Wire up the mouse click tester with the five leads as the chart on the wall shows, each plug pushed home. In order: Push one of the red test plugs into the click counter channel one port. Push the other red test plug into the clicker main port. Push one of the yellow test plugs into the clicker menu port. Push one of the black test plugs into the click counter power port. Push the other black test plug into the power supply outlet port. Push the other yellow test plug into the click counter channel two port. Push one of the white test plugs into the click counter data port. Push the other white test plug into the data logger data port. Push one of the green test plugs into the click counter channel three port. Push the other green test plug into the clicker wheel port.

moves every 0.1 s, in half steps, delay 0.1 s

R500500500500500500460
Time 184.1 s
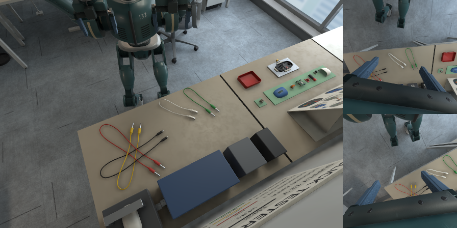C560 R426620410500600501599500513110e361583442 L499613410500600500599500514110e537582469

R502510491502510500460
R508524480506526499460
R512536471510540500460
R515542466512552499460e521502483
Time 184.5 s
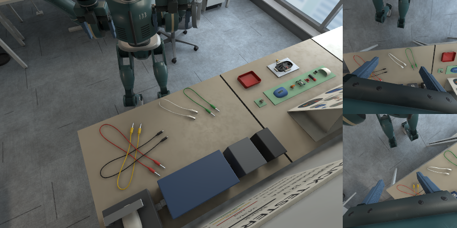C560 R428623407500600504600500500083e362583440 L499613410500600500599500514110e537582469

R515544464514558497460e517502484
R515542466513560495460e506516472
R513540466513562493466e497524468
R513540466510560492500e495518479
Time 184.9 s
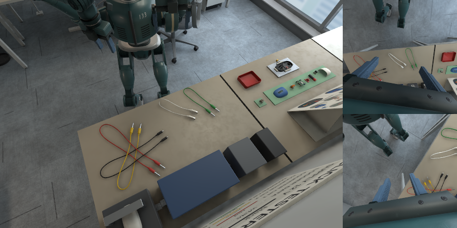C560 R431633399506599513590500456047e365585435 L499613410500600500599500514110e537582469

R511540467510560492500e487520478
R512540469510560490500e481524478
R511542467508560488500
R509542467508562488500e477522489
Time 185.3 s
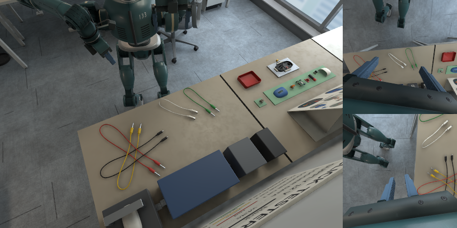C560 R434642392520597515560500420027e363590430 L499613410500600500599500514110e537582469

R510540469505562487500e473524490
R509540467503560487500e472518496
R507542468503560487500e472520496
R507544468501562485500e473520498
